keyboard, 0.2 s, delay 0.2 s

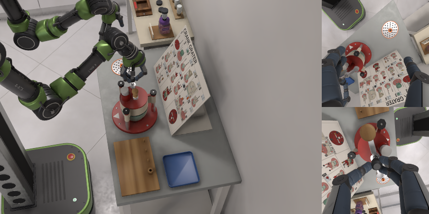R -95 1300 1068, -7 100 0, -100 -7 -7, 11, tips 0 -14 144, 12 15 146, -12 13 145. L -186 1236 1258, 0 100 0, 49 0 87, 123, tips 0 71 146, 12 -69 147, -12 -69 147. Base. Camera 1570, 1 82 58, 100 -2 0

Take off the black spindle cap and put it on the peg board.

R> a2 r1 s37 e2 x11 thumb 0 -2 1 index 0 2 1 middle 0 2 0 L> d14 f7 s29 e7 x35 thumb 0 -8 0 index 0 8 0 middle 0 8 0
